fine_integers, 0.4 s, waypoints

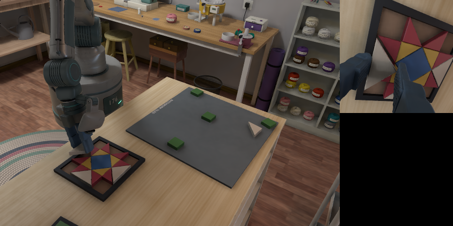R 370 -422 57, 24 -2 -97, 97 -8 24, 40. Base. Camera 874 -935 676, -34 75 -57, 89 45 6
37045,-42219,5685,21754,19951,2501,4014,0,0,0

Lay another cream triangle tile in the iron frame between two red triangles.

37192,-42030,5719,21748,19960,2502,3633,1,3,0
